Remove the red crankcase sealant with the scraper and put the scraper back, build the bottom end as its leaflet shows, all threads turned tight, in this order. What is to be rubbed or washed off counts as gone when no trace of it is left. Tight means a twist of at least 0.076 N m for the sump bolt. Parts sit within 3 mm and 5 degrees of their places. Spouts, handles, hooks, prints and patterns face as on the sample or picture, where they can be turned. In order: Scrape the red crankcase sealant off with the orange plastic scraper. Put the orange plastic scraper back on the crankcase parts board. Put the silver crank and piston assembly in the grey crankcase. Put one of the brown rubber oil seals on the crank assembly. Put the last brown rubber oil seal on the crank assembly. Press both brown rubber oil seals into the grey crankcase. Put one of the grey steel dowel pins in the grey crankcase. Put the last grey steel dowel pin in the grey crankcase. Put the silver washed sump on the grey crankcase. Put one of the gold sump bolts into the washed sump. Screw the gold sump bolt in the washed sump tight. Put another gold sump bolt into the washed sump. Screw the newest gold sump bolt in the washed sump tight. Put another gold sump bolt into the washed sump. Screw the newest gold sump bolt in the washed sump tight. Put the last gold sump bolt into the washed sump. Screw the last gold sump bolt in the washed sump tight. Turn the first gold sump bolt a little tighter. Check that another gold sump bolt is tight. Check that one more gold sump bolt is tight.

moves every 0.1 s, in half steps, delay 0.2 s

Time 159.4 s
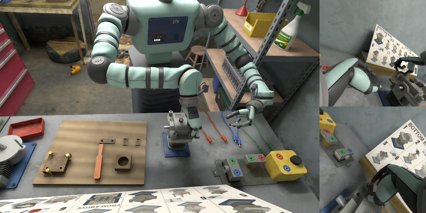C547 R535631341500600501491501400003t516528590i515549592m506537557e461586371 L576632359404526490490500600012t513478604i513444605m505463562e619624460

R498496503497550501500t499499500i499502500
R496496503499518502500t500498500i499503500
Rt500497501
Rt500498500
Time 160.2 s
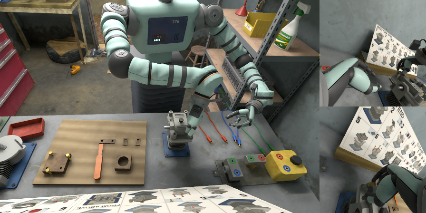C547 R535631341500600500463500407007t515525589i515553592m506537559e469583372 L576632359404526490490500600012t513478604i513444605m505463562e619624460

R496496500501390498500
R496496500499384497500m500500501
R498498499499382497500
R500498500501382498500
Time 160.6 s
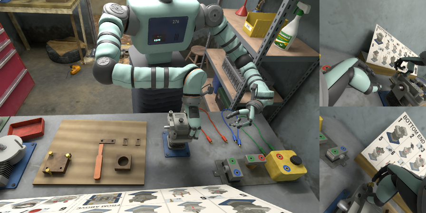C547 R535631341499600501539501408008t515525590i515554592m506537562e451590371 L576632359404526490490500600012t513478604i513444605m505463562e619624460

R500496500501384498500
R501496498501384498500
R502496501501386498500t500502500i500497500
R502496501502396497500t500504500i501495500
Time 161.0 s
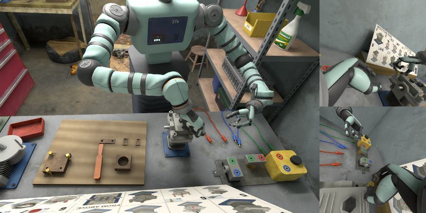C547 R535631341498600500596502473008t515525591i515554592m506537562e445592372 L576632359404526490490500600012t513478604i513444605m505463562e619624460

R501496503500420496500
R500496504498486499500t500503500i501495500
R498496503499552502500t500499499i500498499
R495496502499592502500t500503497i500496497m500500499
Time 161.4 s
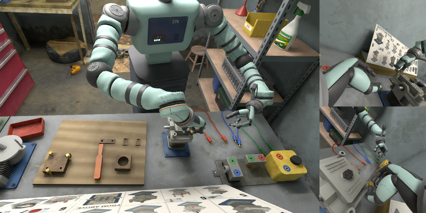C547 R535631341500600500598500522003t515527591i516550592m506537562e451593372 L576632359404526491490500600012t513478604i513444605m505463562e619624460

R495496502500610500500t501507495i501493495m500500497
R495496504499614497500t501508496i501491495
R497496505498616499500t501508497i502490495m500500497
R498496503498618499500m500500497
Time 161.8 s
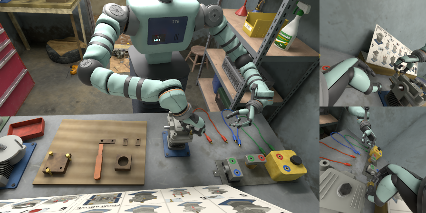C547 R535631341499600501585501448002t515529589i515550591m506537560e443589371 L576632359404526490490500600012t513478604i513444605m505463562e619624460

R498496503498618499500
R498498503499618502500m500500497
R500498504499616502500t500506498i501492496
R500496504497602501500t500502499i500497499m500500501
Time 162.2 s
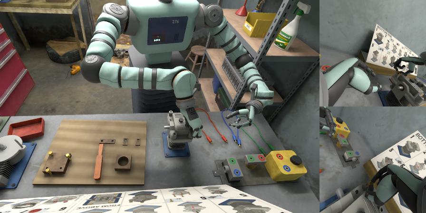C547 R534631341501600501524501403002t515529589i515549592m506537557e456585370 L576632359404526490490500600012t513478604i513444605m505463562e619624460

R501496503497578501500t500499500i500501500
R499496502499514502500t500498500i500502500
R497498501499450502500t501498500i500503500
R496498500500410500500t500497500
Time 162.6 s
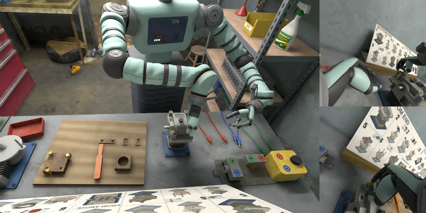C547 R535631341501600500461500408003t515528589i515550592m506537557e468581371 L576632359404526490490500600012t513478604i513444605m505463562e619624460

R496496500500390500500t500498500i500503499m500500501
R497496501500382500500t500499501m500500503
R500498500500382500500t500499501m500500504
R500498500501382498500
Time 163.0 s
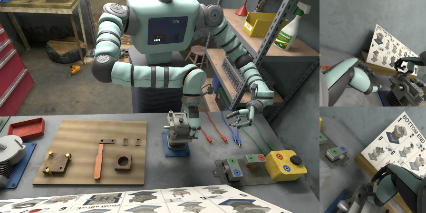C547 R535631341499600501540501408007t515526589i515554591m506537558e451588370 L576632359404526490490500600012t513478604i513444605m505463562e619624460

R500496500501382498500
R501494498499384497500
R501496498501386498500t500502500i500498500m499500501
R502496501502396497500t500505500i500496500
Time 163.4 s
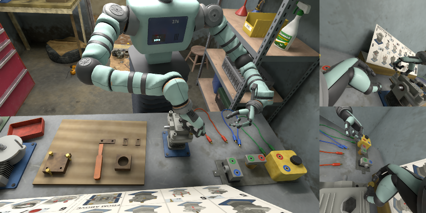C547 R535631341498600500593501462008t515525590i515554591m506537561e444591371 L576632359404526490490500600012t513478604i513444605m505463562e619624460

R503496504500420496500i500496500
R500496504498486499500i500496500
R496496503499552502500t499497500i500495500
R495498502499592502500
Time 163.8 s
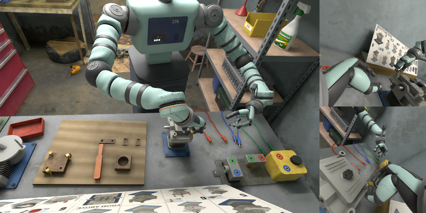C547 R535631341500600500598500522003t515528591i515551591m505536562e451592371 L576632359404526491490500600012t513478604i513444605m505463562e619624460

R495498504500610500500t500500499i500498499
R495498504500616500500t501505498i501495497m500500498e488482498
R496498503498616499500t501509496i502491495m500500497
R496498503498618499500t501509496i502490494
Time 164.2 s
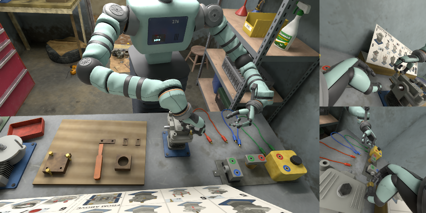C547 R535631341499600501585502448003t514527590i515550592m505536562e444588371 L576632359404526490490500600012t513478604i513444605m505463562e619624460

R496498503498618499500m500500497
R496498503497618501500i502489495
R496496503497616501500t500507497i501492496
R498496503497604501500t500502499i500497499m500500501
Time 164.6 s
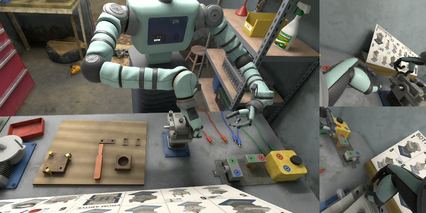C547 R535631341500600501524501403002t515528589i515550592m505537558e456585370 L576632359404526490490500600012t513478604i513444605m505463562e619624460

R498496503499584502500t500499500i500501500
R496496503499548502500i500502500
Rt500498500i500503500
R496496503t500498501
